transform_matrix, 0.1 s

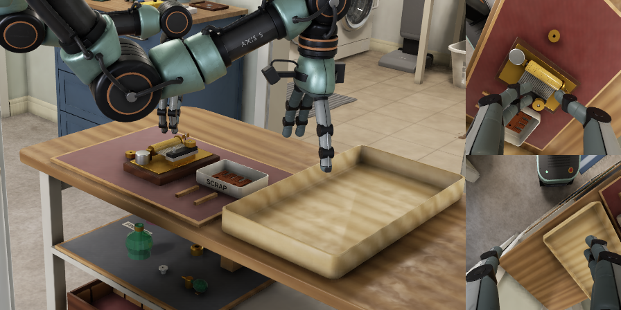R 563 -183 257, 0 1 -100, 0 100 1, 126, tips 0 -75 146, 12 74 147, -12 74 147. L 452 353 111, 0 0 -100, 42 91 0, 34, tips 0 26 145, 12 -25 147, -12 -25 146. Base. Camera 124 -1253 693, 26 89 -37, 96 -27 4
right matrix: -1.000 0.004 -0.003 0.563 0.004 1.000 0.006 -0.183 0.004 0.006 -1.000 0.257; gripper: 0.126; thumb: 0.000 -0.075 0.146; index: 0.012 0.074 0.147; middle: -0.012 0.074 0.147
left matrix: -0.908 0.418 -0.003 0.452 0.418 0.908 0.003 0.353 0.005 0.002 -1.000 0.111; gripper: 0.034; thumb: 0.000 0.026 0.145; index: 0.012 -0.025 0.147; middle: -0.012 -0.025 0.146
base: 0.000 0.000 0.000

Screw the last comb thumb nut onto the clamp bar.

right matrix: -1.000 0.005 -0.003 0.564 0.005 1.000 0.006 -0.184 0.003 0.006 -1.000 0.257
left matrix: -1.000 -0.016 -0.002 0.433 -0.016 1.000 0.003 0.367 0.001 0.003 -1.000 0.111
